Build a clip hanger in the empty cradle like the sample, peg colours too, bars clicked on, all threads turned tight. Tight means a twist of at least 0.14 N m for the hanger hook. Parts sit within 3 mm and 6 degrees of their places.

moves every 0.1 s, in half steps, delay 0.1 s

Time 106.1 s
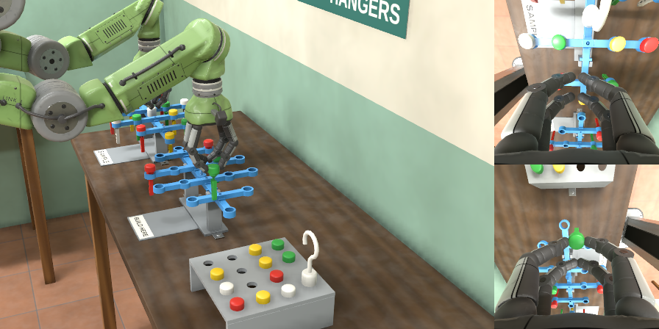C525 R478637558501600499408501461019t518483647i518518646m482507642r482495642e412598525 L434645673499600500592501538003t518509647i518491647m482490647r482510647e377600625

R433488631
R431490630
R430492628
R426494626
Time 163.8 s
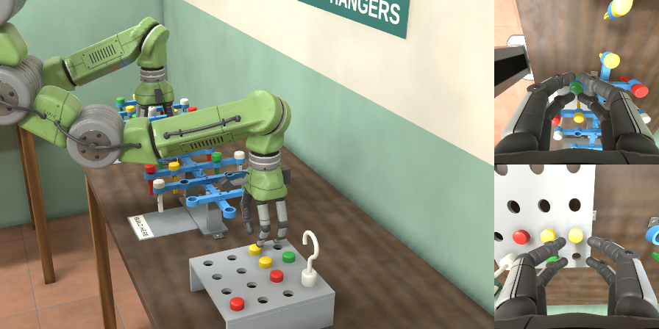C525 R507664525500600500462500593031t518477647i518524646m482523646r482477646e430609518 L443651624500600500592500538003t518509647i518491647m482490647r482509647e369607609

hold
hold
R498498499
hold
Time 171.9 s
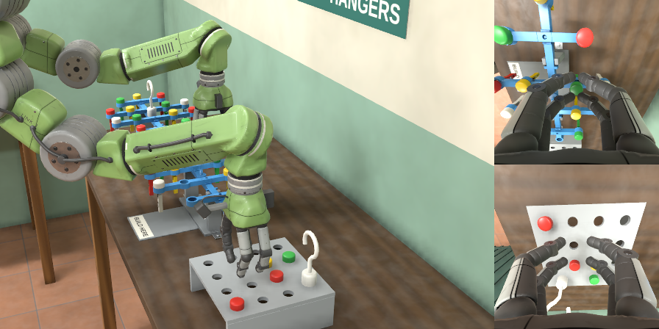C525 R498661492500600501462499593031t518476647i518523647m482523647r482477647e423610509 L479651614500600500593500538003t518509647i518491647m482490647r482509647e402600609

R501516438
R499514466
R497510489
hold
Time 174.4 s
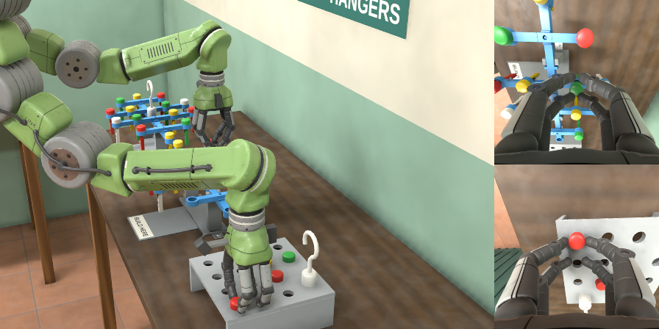C525 R499670481500600500462500593022t518482647i518520647m482515646r482485646e425612504 L479651614500600500593500538003t518509647i518491647m482490647r482509647e402600609

R497498503t500515494i500479492m500484493r500515493
R495476503t500515494i500479492r500511496
R498446501
R498418501t500515494m500492497
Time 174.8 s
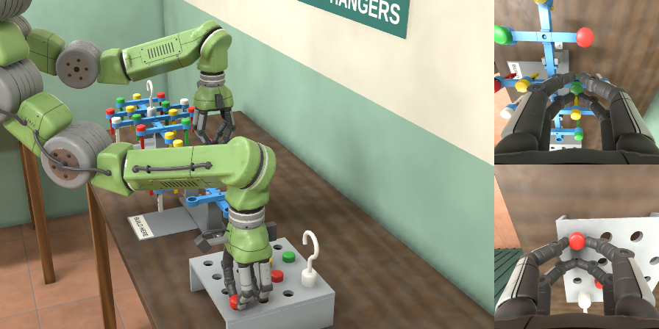C525 R499668481500600500462500593019t518483647i518518646m482506642r482494642e425611504 L479651614500600500593500538003t518509647i518491647m482490647r482509647e403600609

R494408505
R489420524
R484438549
R472456582
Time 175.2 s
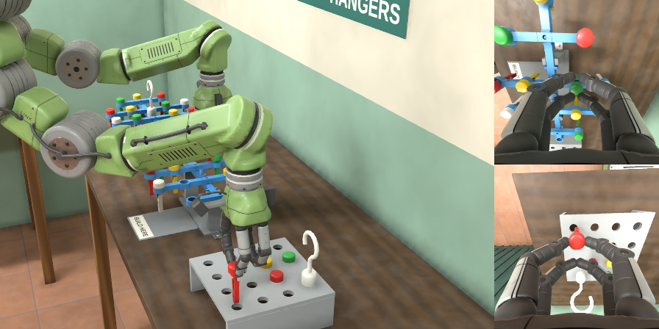C525 R498651484501600500462500593019t518483647i518518646m482506643r482494643e425607505 L479651614500600500593500538003t518509647i518491647m482490647r482509647e402600609

R465466607e462488537 Le502502501
R458476625
R455480635
R454484637
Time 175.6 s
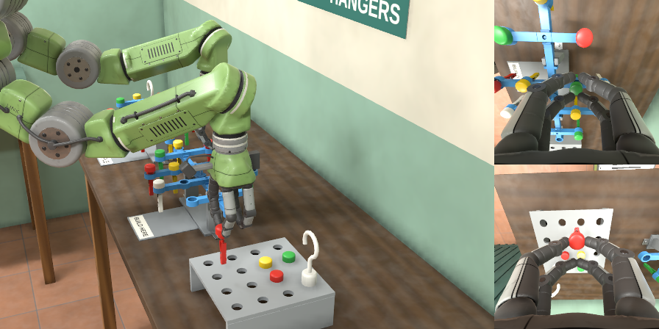C525 R491645505501600500462501593019t518483647i518518646m482506643r482494643e418605512 L479651614500600500593500538003t518509647i518491647m482490647r482509647e403600609

R454484637
R454484637
R455484635
R457486627
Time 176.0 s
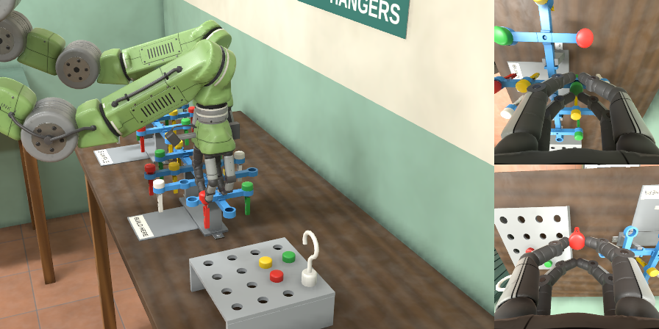C525 R482642533501600499462501593019t518483647i518518646m482506643r482494643e411605518 L479651614500600500593500538003t518509647i518491647m482490647r482509647e403600609

R460488617
R465490598
R472494582
R480502555
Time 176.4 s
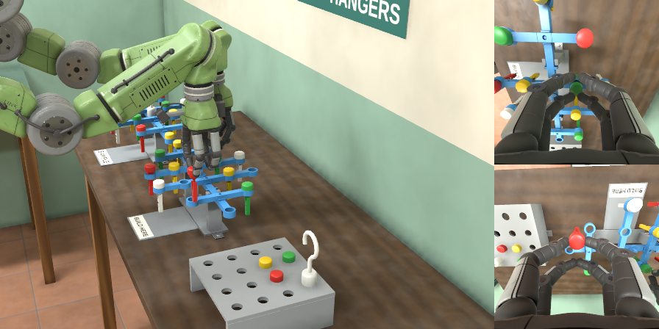C525 R475639555501600499462501593019t518483647i518518646m482506643r482494643e410605523 L479651614500600500593500538003t518509647i518491647m482490647r482509647e403600609

R489506532
R494506513
hold
hold
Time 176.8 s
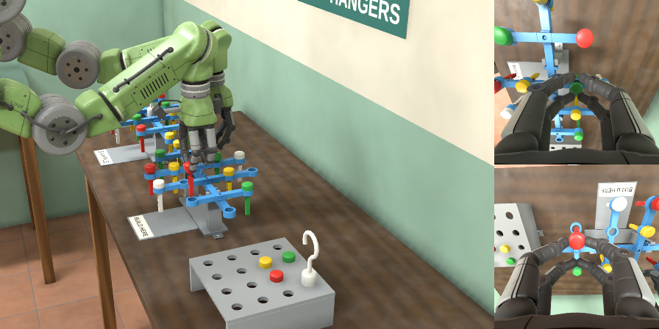C525 R473641561500600500462500593019t518483647i518518646m482506643r482494643e410606525 L479651614500600500593500538003t518509647i518491647m482490647r482509647e403600609

hold
hold
R499510498
R501522496
R501534498e499516498 L500500500
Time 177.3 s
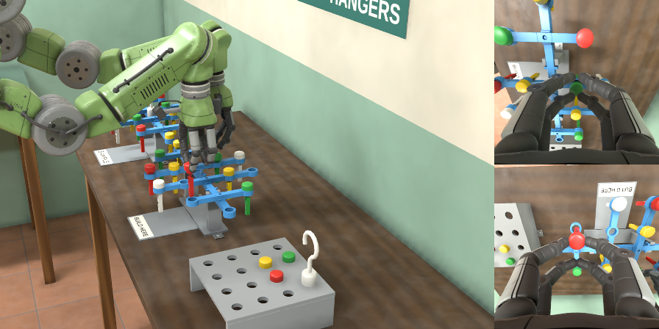C525 R473641561500600500462500593019t518483647i518518646m482506643r482494643e410606525 L479651614500600500593500538003t518509647i518491647m482490647r482509647e403600609

R500542500e495514496
R498546499e493516496 L498502499e504500501
R498546499 L496506499
R498538499 L496508499
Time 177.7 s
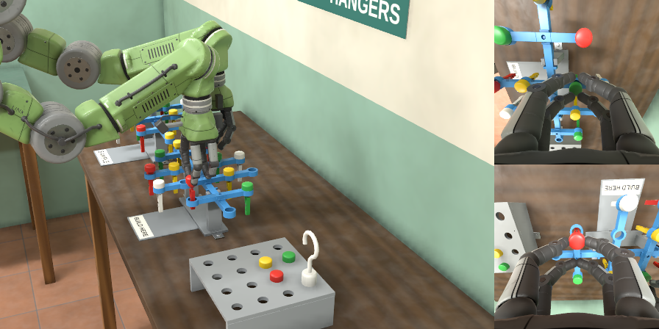C525 R474650561500600500462500592019t518483647i518518646m482506643r482494643e409610524 L479652614500600500593500538003t518509647i518491647m482490647r482509647e403601609

R498530499 L498508499
R498520499 L498508499
R498514499 L498510499
R498514501 L498514499
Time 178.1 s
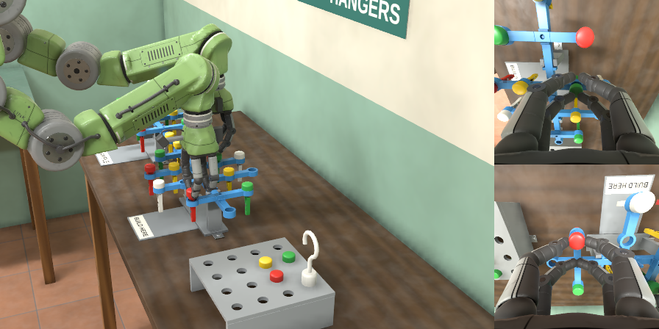C525 R474656561500600500462500593019t518483647i518518646m482506643r482494643e408613524 L479654614500600500593500538003t518509647i518491647m482490647r482509647e403601609

R496516499 L496518499r500500499
R498514499 L496516501
R498510499 L498514501
R498508499
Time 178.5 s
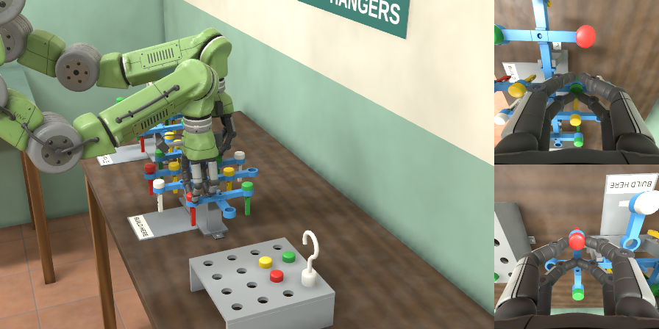C525 R474659561500600500462500593019t518483647i518518646m482506643r482494643e408614524 L479656614500600500593500538003t518509647i518491647m482490646r482510646e402602609

Rt500511496i500484495m500494497r500506497
R500502500t500504499i500494499m500498499r500502499 L498506501m500500501
R500498500t500499500i500501500m500501500r500499500 L498500501
R498498499t500499500i500501500m500501500r500499500 L498492501r500499501
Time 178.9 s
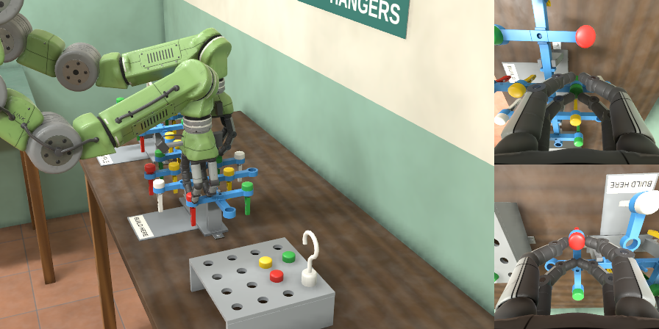C525 R474659561500600500462500593020t518483647i518519646m482506643r482494643e408614524 L479656614500600500593500538003t518509647i518491647m482490646r482510646e403602609

R498496499t500498500i500501500m500502500r500498500 L494484498
R496490501t500498500i500502500m500502500r500498500 L479480492m500501501
R496482499t500494500i500505500m500508501r500492501 L459482484m500501500
R497474497t500496500m500512503r500489503 L432488474
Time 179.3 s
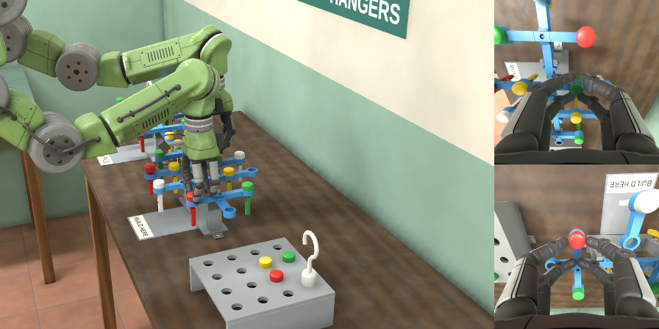C525 R474658561500600500462500593025t518480647i518521647m482508643r482492643e408614524 L478653613500600500593500538003t518509647i518491647m482490647r482509647e401602609

R501470490i500502500m500512503r500488503 L412490466
R515480471i500499500m500509502 L391494458
R528496446m500505501r500495501 L380496453
R545508417r500497501 L390498456
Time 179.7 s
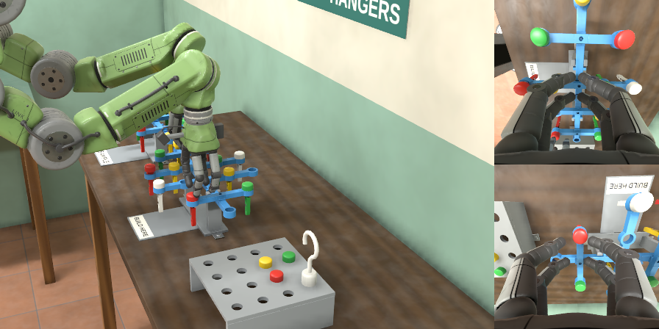C525 R475654558500600500462500593032t518476647i518525647m482520646r482480646e409612523 L462651607501600500593499538003t518509647i518491647m482491647r482509647e386606607

R557512396 L411498464
R565516383 L433502472
R565518381m500501500r500499500 L451504482
R565518381 L474502490
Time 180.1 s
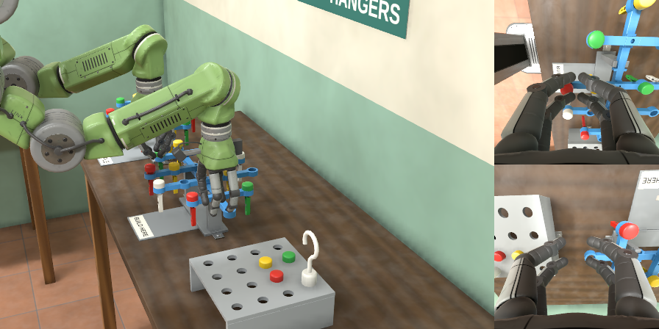C525 R486656539500600501462499593031t518476647i518523647m482523646r482477647e413612520 L443651599501600501593499538003t518509647i518491647m482491647r482509647e368609605

R565518381
R563516383 L498500499
R559516388
R550514406
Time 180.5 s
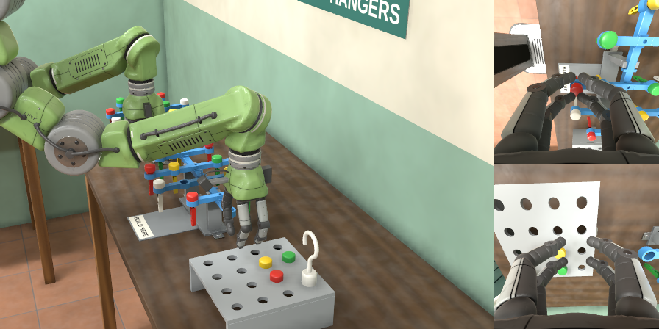C525 R499660515499600501462499593031t518476647i518523647m482523646r482477647e424610515 L440651598500600500593500538003t518509647i518491647m482491647r482509647e365609606

R540512426
R523514457
R510514480
R500510494
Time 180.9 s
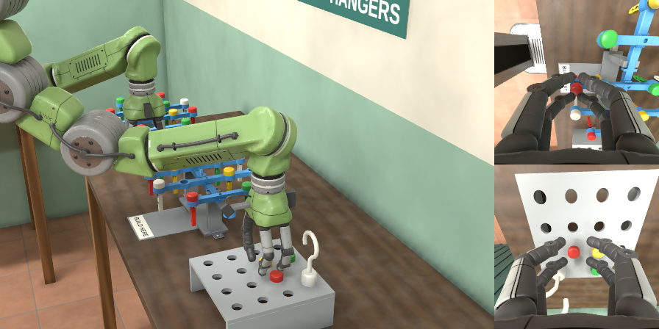C525 R508663499500600501462499592031t518476647i518523647m482523646r482477647e432608509 L440651598500600500593500538003t518509647i518491647m482491647r482509647e365609605

hold
hold
hold
hold
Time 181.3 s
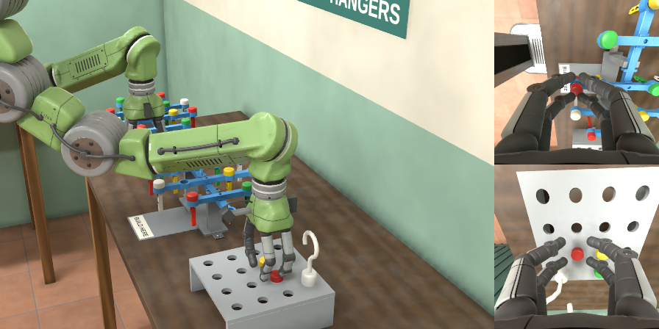C525 R508665498500600500462500593031t518476647i518523647m482523646r482477647e432608509 L440651598500600500593500538003t518509647i518491647m482491647r482509647e365609605

R499512504
R499526504t500503500i500497500m500498500r500503500
R497530503t500506500i500495500m500496500r500505500
R498522501i500495500m500496500r500505500
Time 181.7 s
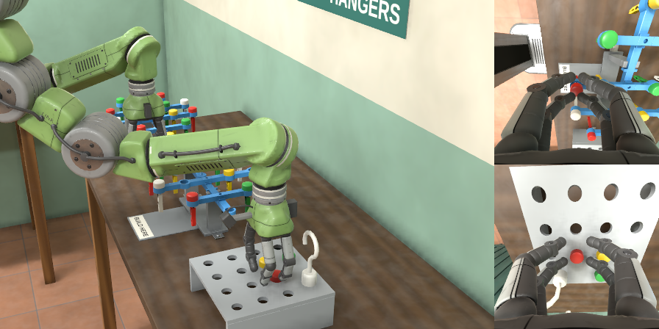C525 R509668498500600500462500593028t518478647i518522647m482523646r482478647e432609509 L440651598500600500593500538003t518509647i518491647m482491647r482509647e366609605

R498512501t500506500i500495500m500496500r500505500
Rt500505500i500495500m500496500r500505500
Rt500503499i500496499m500497499r500504499
R496504501t500506497i500490496m500490496r500511496
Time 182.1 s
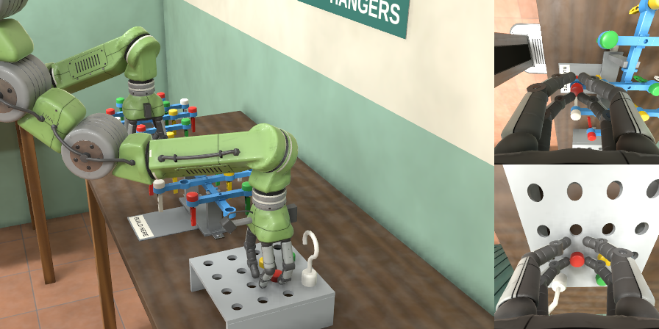C525 R509670498500600500462500593015t518485647i518516647m482520647r482481647e432610509 L439651598500600500593500538003t518509647i518491647m482491647r482509647e366609605

Rt500510495i500485493m500483493r500518493
R496498501t500510495i500485493m500481492r500520492
R496476501r500519492
R496448501t500504498i500494497
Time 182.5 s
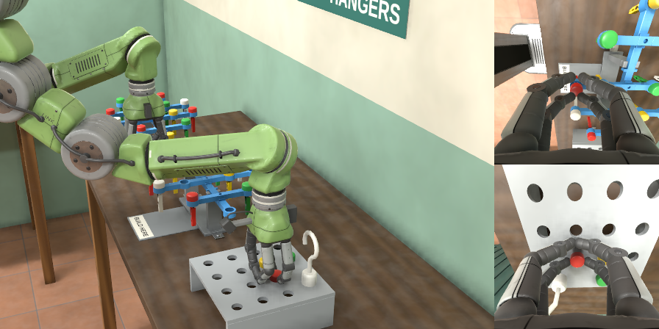C525 R508670498500600500462500593000t518493643i518505642m482518646r482483646e432610509 L440651598500600500593500538003t518509647i518491647m482491647r482509647e366609605

R498420501m500482493
R496406505
R499412525t500497501i500503501m500491497r500509497
R500428550t500493503i500509504m500497500r500503500
